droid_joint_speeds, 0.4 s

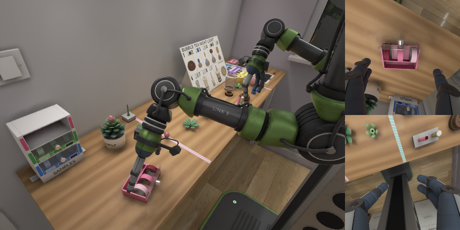R joints -4 -29 137 38 -99 118, 257 -143 985, -11 -1 -99, -22 -97 4, 62, tips 0 -40 145, 12 39 147, -12 39 147. L joints 18 -15 113 -40 -88 -88, 366 388 902, 17 6 -98, -30 95 1, 126, tips 0 75 146, 12 -74 147, -12 -74 147. Torso joints 743. Base. Camera 82 632 1354, 49 -65 -58, -78 -63 4

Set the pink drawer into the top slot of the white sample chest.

[0.00, 0.00, 0.00, 0.00, 0.00, 0.00, 0.51, 0.000, 0.000, 0.000, 0.000, 0.000, 0.000, 0.000, 0.000, 0.000, -0.05, -0.06, 0.00, -0.01, -0.02, 0.14, 0.00, 0.000, 0.000, 0.000, 0.000, 0.000, 0.000, 0.000, 0.000, 0.000, 0.000, 0.000, 0.000, 0.000]
